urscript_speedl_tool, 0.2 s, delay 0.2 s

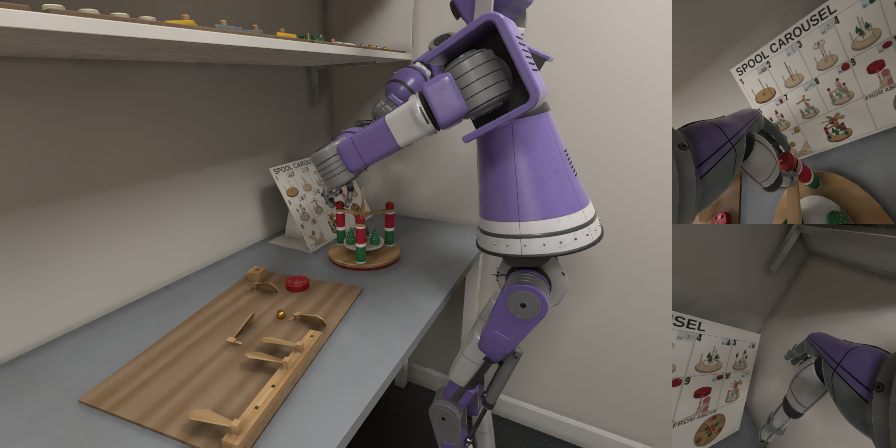R 111 209 1393, -5 91 42, -11 -42 90, 96, tips 15 -12 123, 21 106 124, 4 106 125, -13 107 122. L -3 343 1181, 2 100 3, 94 -1 -35, 30, tips 15 -24 124, 23 -69 125, 6 -69 125, -10 -41 66. Base. Camera 501, -1 33 94, 100 4 0

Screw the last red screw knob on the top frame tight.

speedl(in_tool([0.000, 0.000, 0.000, 0.00, 0.00, 0.00]), a=5) # right
rq_move(0) # right
set_thumb([0.000, 0.000, 0.000]) # right
set_index([0.000, 0.000, 0.000]) # right
set_middle([0.000, 0.000, 0.000]) # right
set_ring([0.000, 0.000, 0.000]) # right
speedl(in_tool([0.002, 0.001, 0.000, -0.01, 0.00, 0.46]), a=5) # left
rq_move(235) # left
set_thumb([0.005, -0.023, -0.009]) # left
set_index([0.000, 0.008, -0.004]) # left
set_middle([0.000, 0.008, -0.009]) # left
set_ring([0.000, 0.000, -0.006]) # left
set_base([0.000, 0.000, 0.00])
